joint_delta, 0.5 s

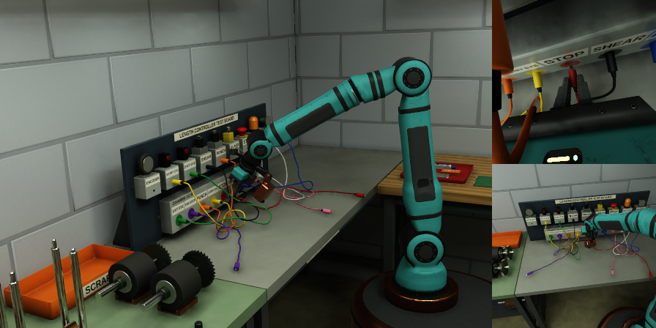R joints -36 1 117 -19 33 -142, 626 361 65, 50 15 -85, 20 -98 -5, 13. Camera -695 1761 668, 64 -72 -25, -75 -65 -5

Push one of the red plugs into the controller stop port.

R508514484510498481487
